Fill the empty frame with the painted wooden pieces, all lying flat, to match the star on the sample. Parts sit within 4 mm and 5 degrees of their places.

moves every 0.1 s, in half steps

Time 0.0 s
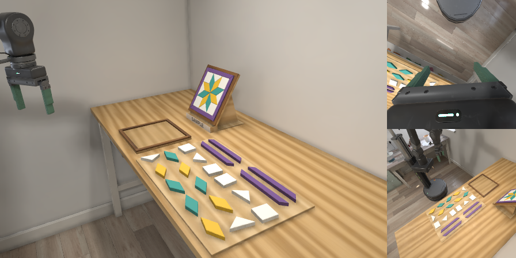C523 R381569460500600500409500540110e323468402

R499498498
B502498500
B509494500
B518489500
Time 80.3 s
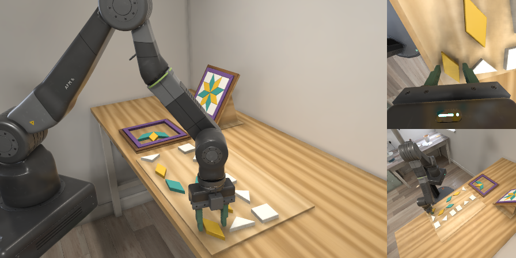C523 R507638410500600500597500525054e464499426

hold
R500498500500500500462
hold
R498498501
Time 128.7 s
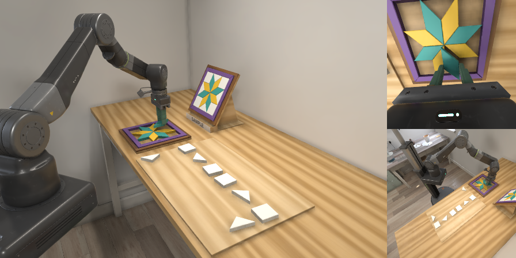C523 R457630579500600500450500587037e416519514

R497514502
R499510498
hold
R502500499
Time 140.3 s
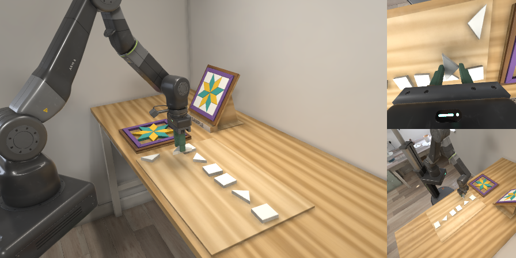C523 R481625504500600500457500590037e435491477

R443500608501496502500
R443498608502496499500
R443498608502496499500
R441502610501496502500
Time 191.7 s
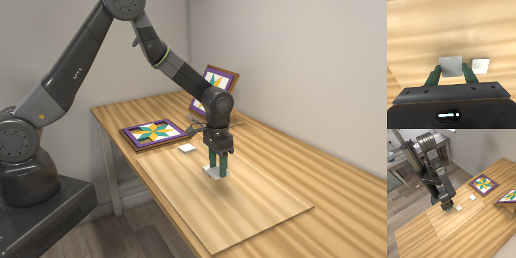C523 R513625462500600499457500590053e455496454

R421498589502498499500
R420498588
R420498588501498502500
R421498589501498502500
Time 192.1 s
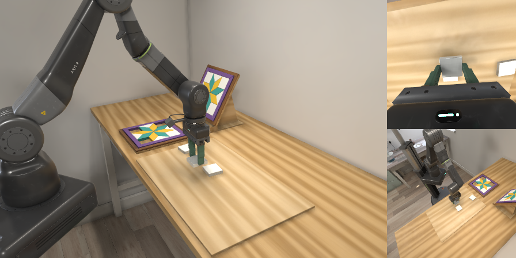C523 R496625482500600500455500590053e445492465

R421498589
R421498589500498500500
R420498588
R421498589501498502500
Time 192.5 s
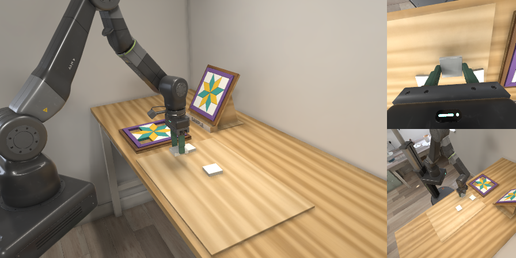C523 R481625499500600499455501589053e434490476

R421498589503496500500
R420498588
R422498586
R423500588501498502500
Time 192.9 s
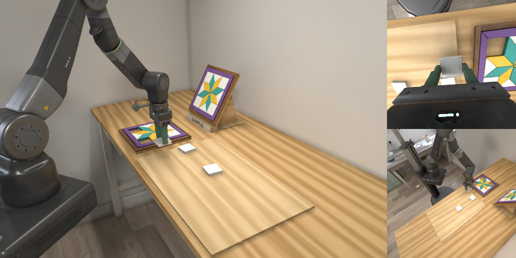C523 R464625519500600500453500588053e422491486

R421502589
R423506588
R432510577500498500500
R443516564
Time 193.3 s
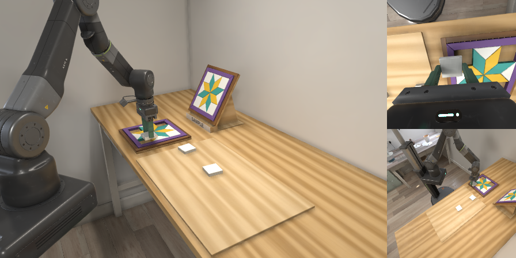C523 R446627540500600499452501588053e412494495

R460518547
R474520529
R489516513503498500500
R497514502
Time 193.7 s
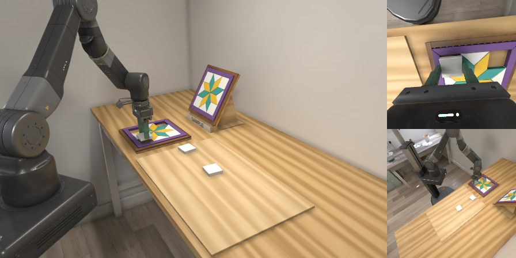C523 R442632546500600500451500587053e409498501

R499510498
R499506498
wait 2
R500498497
hold
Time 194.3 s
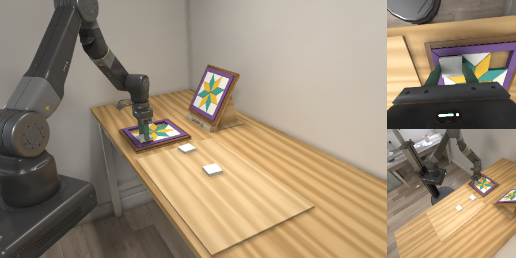C523 R442633546500600500451500587053e409499501

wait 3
R500500497
hold
R500498497
hold
hold
R499500498
R499502498
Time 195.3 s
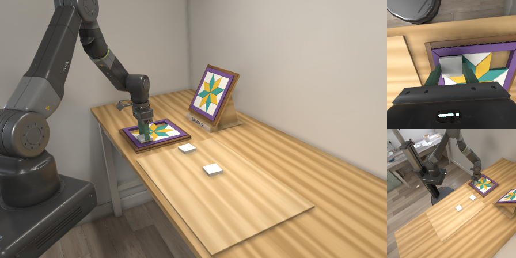C523 R442633545500600500451500587053e410499501

R500506500
R500508500
R499510498
R499510498
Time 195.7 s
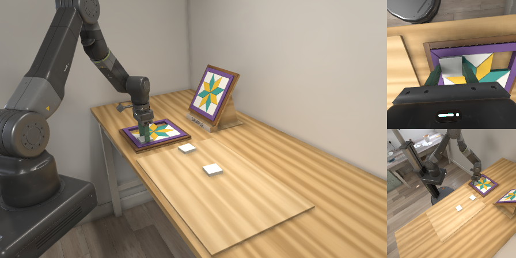C523 R442635546500600500451500587053e410500502

R500508497
R500504497
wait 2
R499498498500500500510
R499498498500500500509
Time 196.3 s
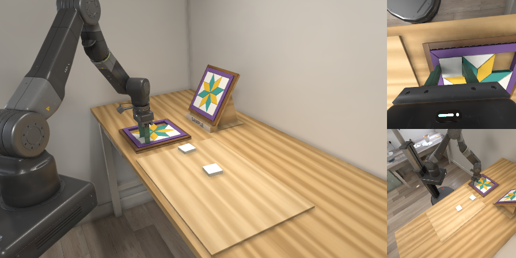C523 R442636545500600500451500587053e410501503

hold
hold
hold
hold
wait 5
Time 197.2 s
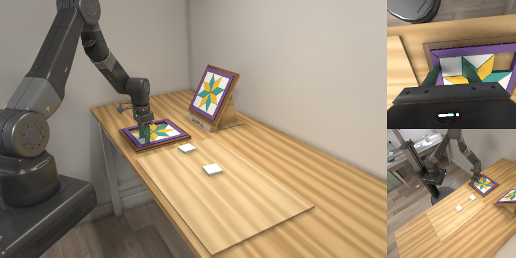C523 R442636545500600500451500587062e410501503

R499484498
R502468496500500500508
R514460485500502500500
R532460472
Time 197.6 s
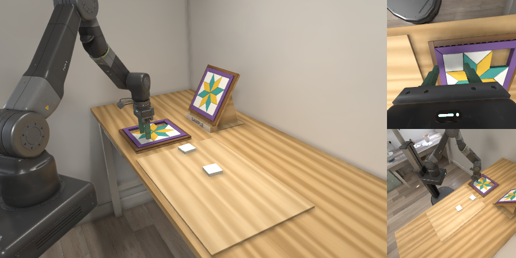C523 R444630543500600500452500587062e410498500

R553464454500502500500
R569468438500504500500
R579474428
R585480423500504500500
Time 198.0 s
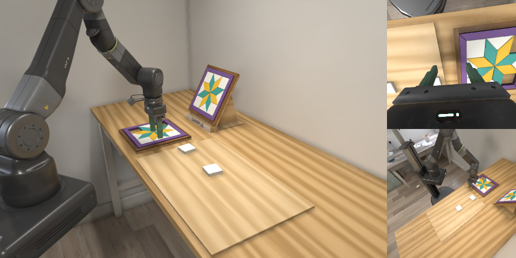C523 R460624530500600500453499588070e418492491

R587490422
R587496422499504498500
R586498420
R586498420499502498500
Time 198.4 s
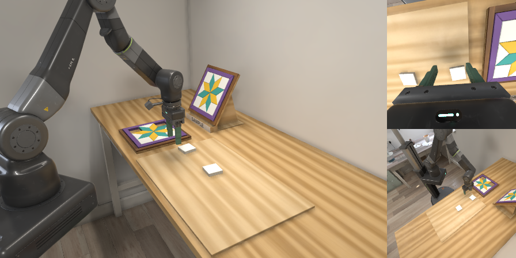C523 R479623512500600500456500590070e429491482

R587500422500504500500
R587502422500504500500
R587508422499504498500
R584514424499504498500
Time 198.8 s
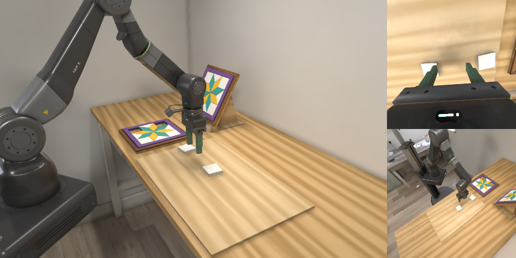C523 R498624495500600500458500591070e442494473

R574520431
R564524441499504498500
R544526458
R526526474
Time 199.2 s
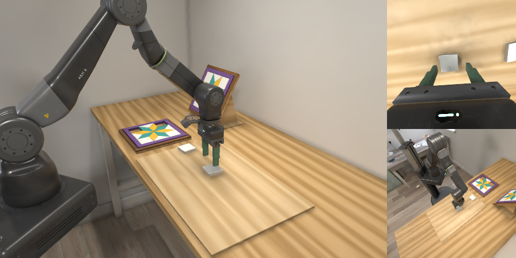C523 R511630484500600500460500592070e452500468

R511522487
R502516496
R497508500
R497504500
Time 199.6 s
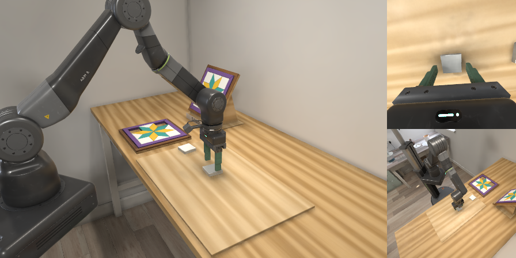C523 R512633483500600500460500592070e455503468

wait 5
R497498500
hold
hold
R494510499
R494518499
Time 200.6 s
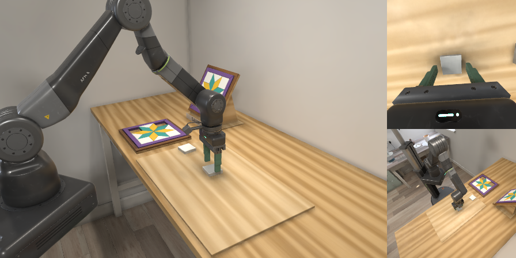C523 R511635483500600500460500592070e455503469

R497518500
R497510500500500500460
R497504500500500500460
R497498500500500500460
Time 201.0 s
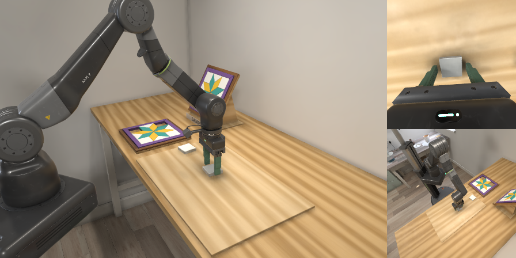C523 R511637483500600500460500592067e457505470

R499498498
R499498498500500500460
R497498500500500500490
R497498500502500499490
R497498500502500499490
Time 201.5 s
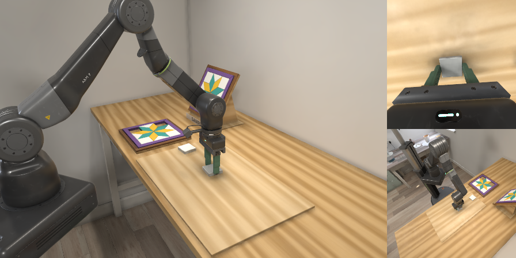C523 R511637483500600500460500592053e456505470

hold
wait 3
R499480498
R497462502
R487458517
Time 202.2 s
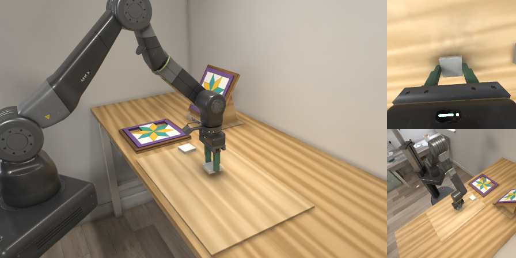C523 R511633484500600500460500592053e455503469

R477464536
R466470562500498500500
R454474580
R445480594500496500500
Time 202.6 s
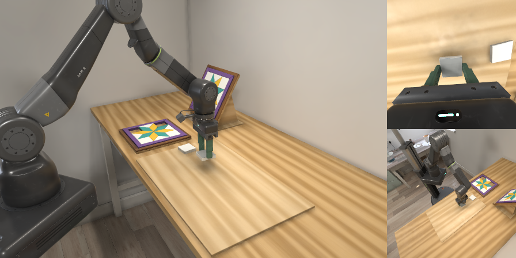C523 R504627496500600500460500591053e447499474

R443486601
R442492604500498500500
R442496604501498502500
R440498605501496502500
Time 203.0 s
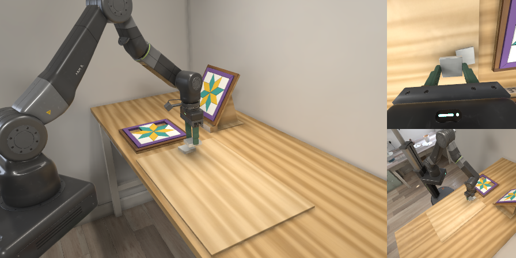C523 R492625519500600500458500591053e438500485

R442498604
R442498604502498499500
R442498604502496499500
R441498602
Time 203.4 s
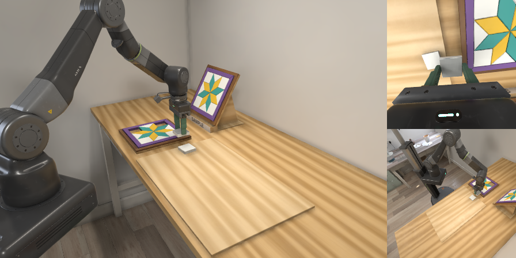C523 R480625543500600500455500589053e430504496

R441498602501498502500
R442498604501496502500
R442500604
R442504604500498500500
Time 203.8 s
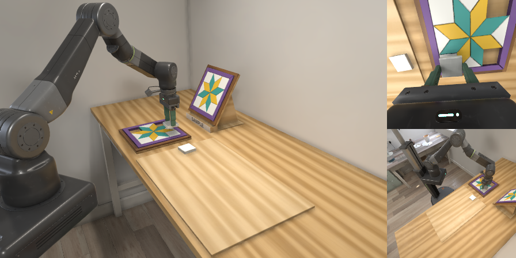C523 R467625566500600500453500588053e422511507

R443506601502498499500
R450510591502496499500
R458514575
R470518554501498502500
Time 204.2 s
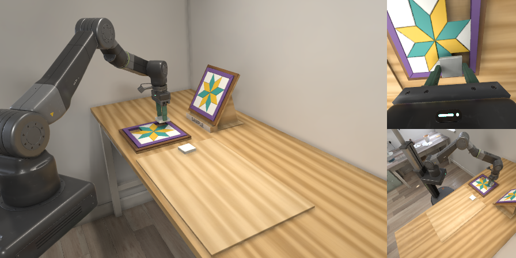C523 R456628586500600499452501587053e415523517

R481518531
R491516514
R498514504
R502510499
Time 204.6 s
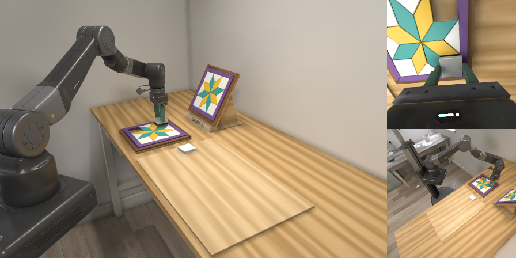C523 R454632591500600500451500587053e414528520

R500506497
hold
hold
hold
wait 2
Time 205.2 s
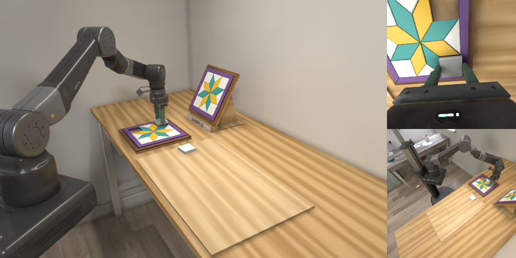C523 R454633591500600500451500587053e414529520

R502498496
hold
hold
hold
R499500498
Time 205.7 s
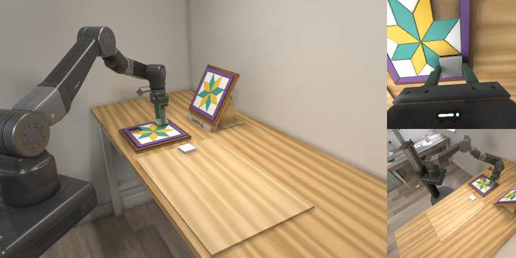C523 R454633591500600500451500587053e414529520

R499502498
R499506498
R499508498
R499510498
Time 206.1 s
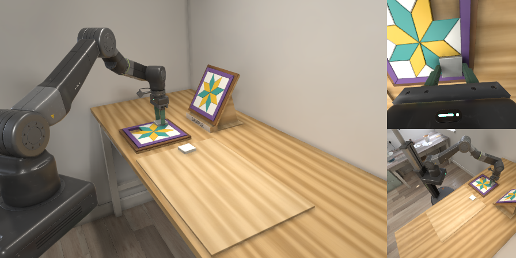C523 R454635591500600500451500587053e414530520

R499508498
R499512498
hold
hold
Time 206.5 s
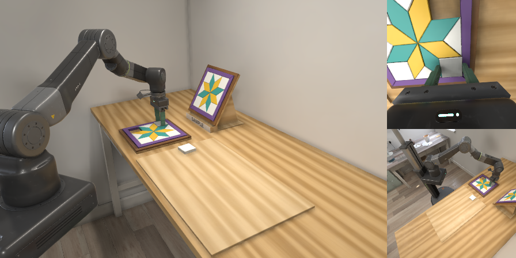C523 R454636591500600500451500587053e414531521

hold
R500498497500498500510
R500498497500498500509
hold
hold
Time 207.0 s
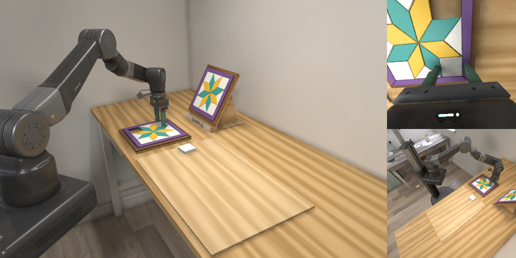C523 R454636591500600500450500587062e415531521

hold
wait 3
R500484500
R502468496500500500508
R509460479
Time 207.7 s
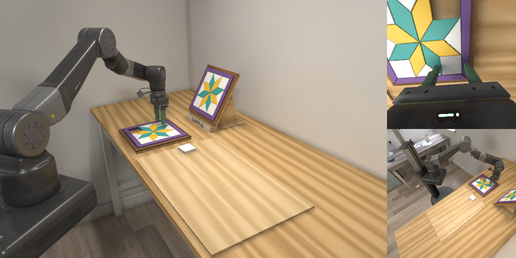C523 R454633591500600500450500587062e414529520

R521462458
R535466433500498500500
R544470411
R552476395500498500500
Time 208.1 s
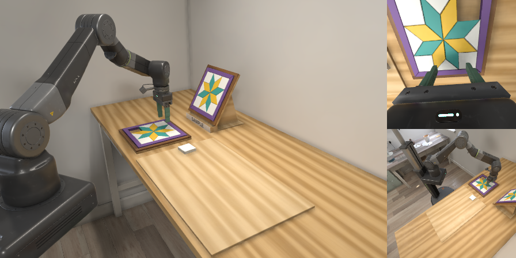C523 R461626577500600500450500586070e418517512

R556484390500496500500
R558492386
R558496386500498500500
R558502386499496498500
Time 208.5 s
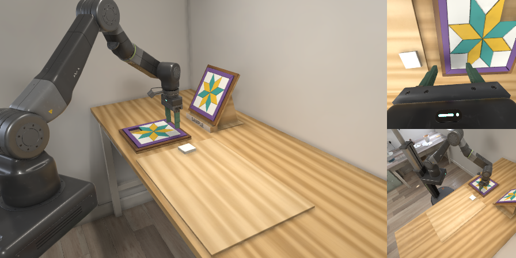C523 R474624553500600501448499585070e426506500

R555510388
R549516400498498501500
R542520415500498500500
R530526439499498498500
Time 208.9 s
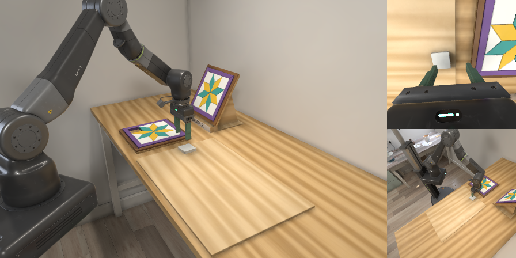C523 R484627533499600501446499584070e434502491

R517526463
R507522483
R501516494500500500500
R499508498
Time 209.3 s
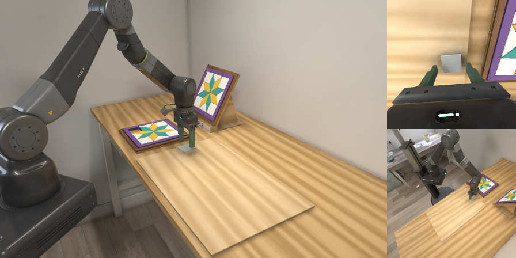C523 R488633526500600500445500584070e438504491

R497504500
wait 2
R499498498
hold
R499500498
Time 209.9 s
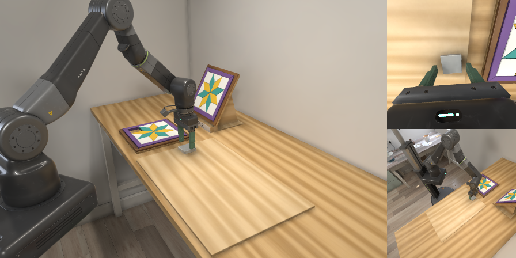C523 R488633526500600500445500584070e438505491

R497510500
R497518500
R500518500
R500510500500500500460
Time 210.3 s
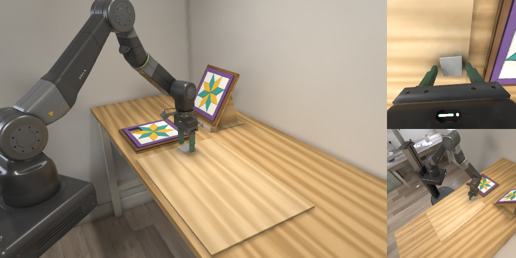C523 R488637526500600500445500584070e439507492

R499502498500500500460
R496500498500500500460
hold
R497498500500500500460
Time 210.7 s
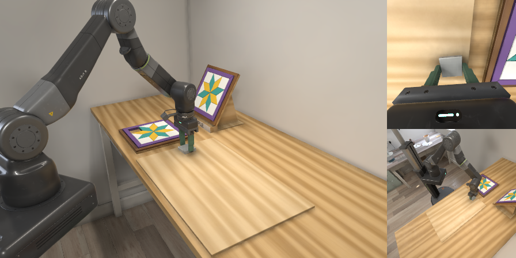C523 R488637526500600500445500584053e439507492

R499498498500500500490
R499498498500500500490
R499498498500500500490
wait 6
R497498500
hold
R497498500
hold
hold
R497480500
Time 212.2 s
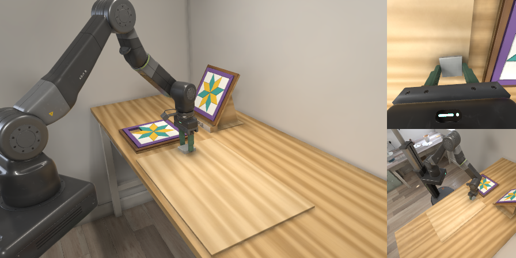C523 R488637526499600500445500584053e439507492

R496462501
R483458510
R466466525
R446470542500502500500
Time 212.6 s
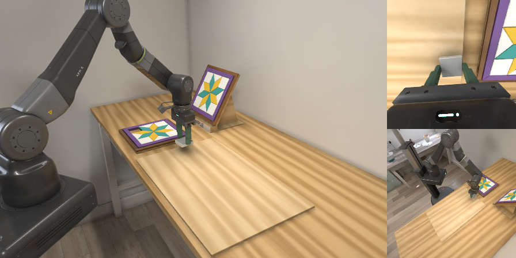C523 R484630529500600500445500584053e434502491

R428474555
R414480562500502500500
R409486566500502500500
R409492569500502500500
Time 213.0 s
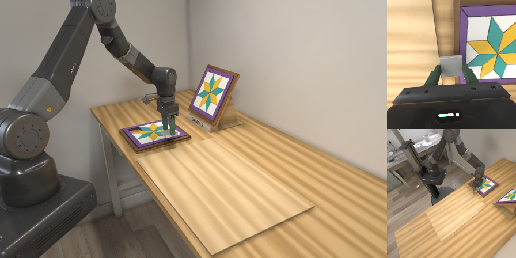C523 R467626542500600500447500585053e423500496

R409496571
R409498569503504500500
R408500567
R409502569500502500500
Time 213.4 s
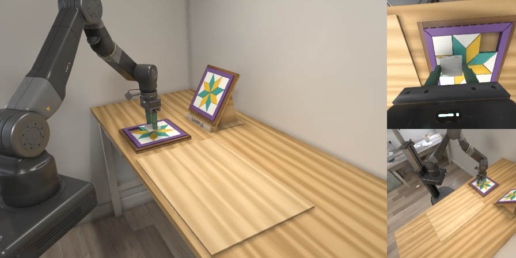C523 R447625558500600500449500586053e410501503

R411506568500502500500
R420512560501502502500
R432514549501502502500
R453518534
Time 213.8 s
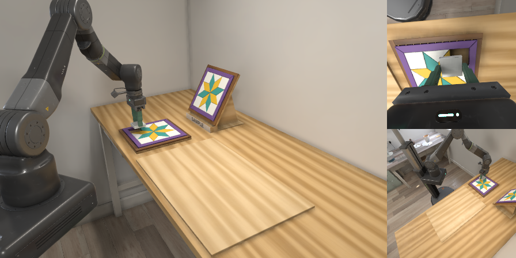C523 R429628571500600500450500587053e400506510

R471520521
R487518509
R496514501500502500500
R500508497
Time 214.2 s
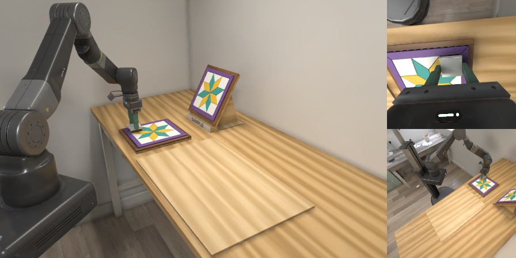C523 R425632575500600500451500587053e398510513

R500504497
hold
hold
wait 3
R502498499
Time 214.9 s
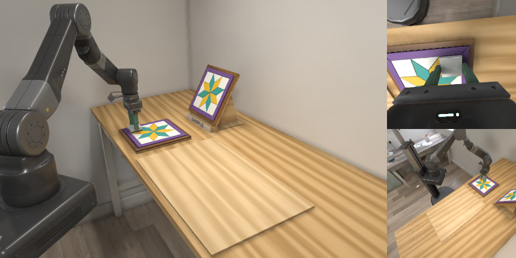C523 R425633575500600500451500587053e398510513

R503498498
hold
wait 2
R499500498
R499502498
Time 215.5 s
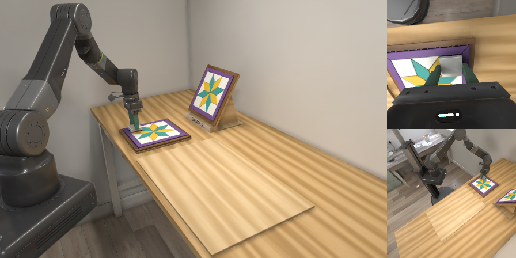C523 R426633575500600500451500587053e399510513

R499506498
R500508497
R500510497
R500510497
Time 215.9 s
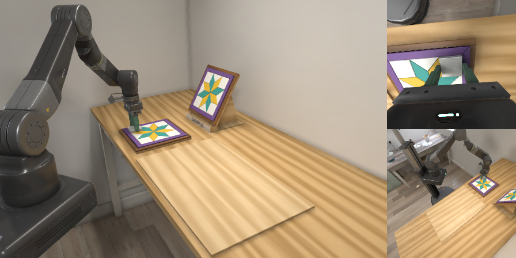C523 R426635574500600500451500587053e399511514

R499510498
hold
hold
R502498499500500500510
